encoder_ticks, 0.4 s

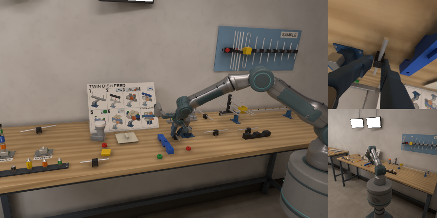R joints -36 53 70 -37 47 85, 701 352 33, 46 -21 -86, 43 90 0, 24. Torso joints 164. Base. Camera -206 1275 631, 69 -64 -33, -66 -75 5
1638,2654,2841,1625,2586,3013,24,164,0,0,2048

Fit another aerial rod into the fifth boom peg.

1638,2653,2843,1625,2587,3013,15,164,0,0,2048
